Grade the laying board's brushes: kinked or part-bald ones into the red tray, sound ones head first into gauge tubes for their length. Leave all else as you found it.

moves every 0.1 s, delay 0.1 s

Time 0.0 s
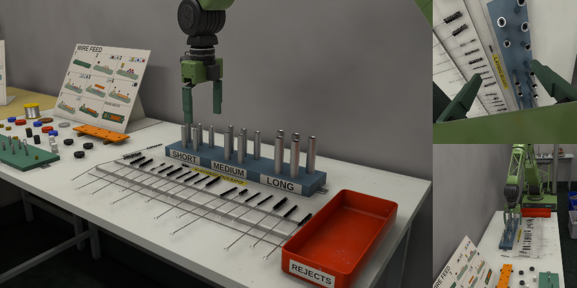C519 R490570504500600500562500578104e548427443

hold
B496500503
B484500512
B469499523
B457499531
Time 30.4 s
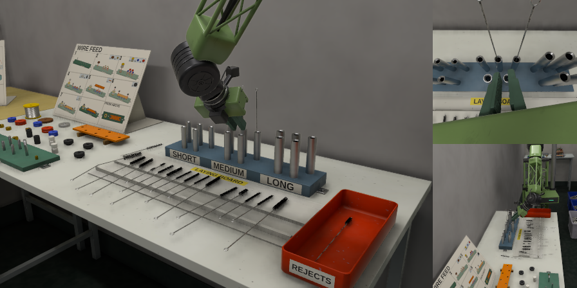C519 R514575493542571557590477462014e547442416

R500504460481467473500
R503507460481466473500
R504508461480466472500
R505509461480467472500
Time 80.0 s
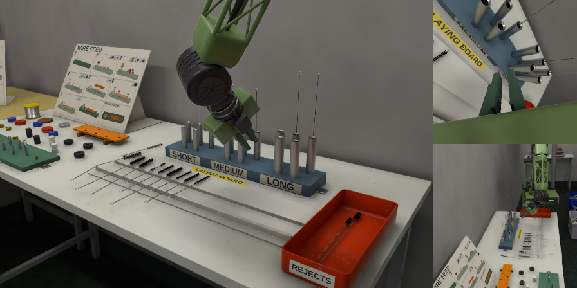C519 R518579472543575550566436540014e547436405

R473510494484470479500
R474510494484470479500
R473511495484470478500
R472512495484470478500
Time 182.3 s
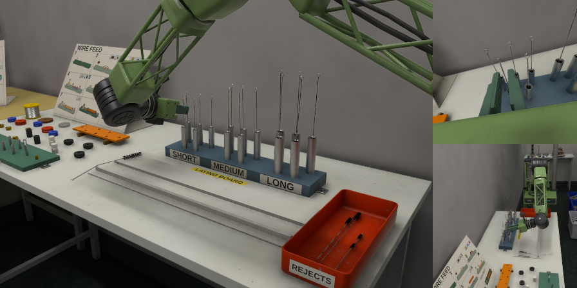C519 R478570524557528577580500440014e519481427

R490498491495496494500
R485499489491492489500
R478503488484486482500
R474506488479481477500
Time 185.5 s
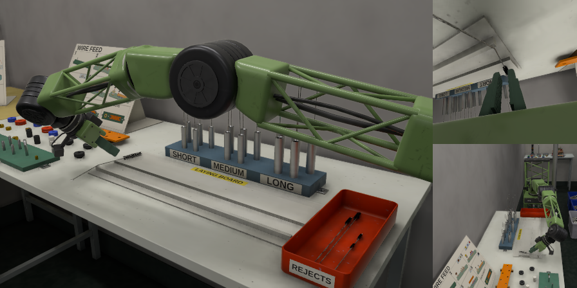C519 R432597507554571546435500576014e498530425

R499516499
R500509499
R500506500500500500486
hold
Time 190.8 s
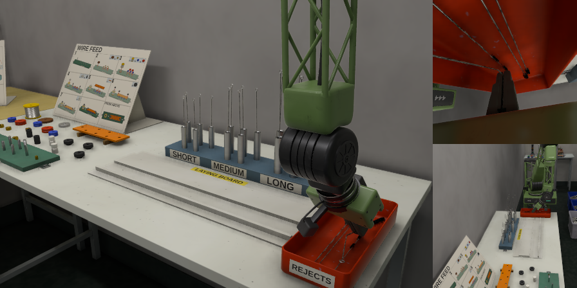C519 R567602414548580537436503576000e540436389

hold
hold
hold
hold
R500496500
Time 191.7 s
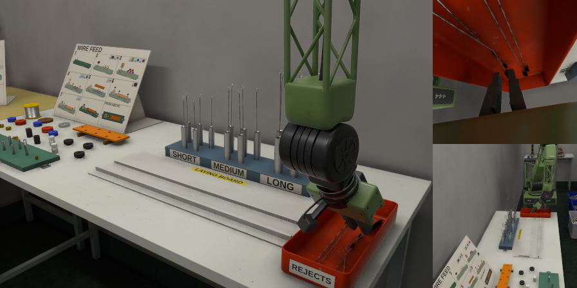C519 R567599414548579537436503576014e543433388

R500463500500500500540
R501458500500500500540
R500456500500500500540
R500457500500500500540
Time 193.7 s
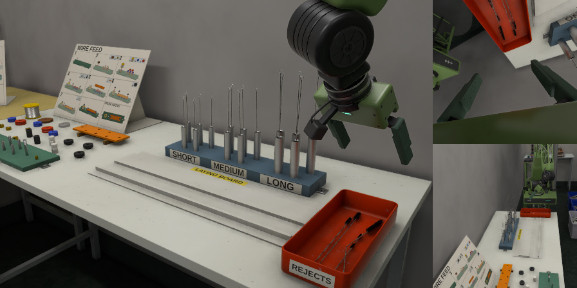C519 R567560414547580537435503576104e584405372

done
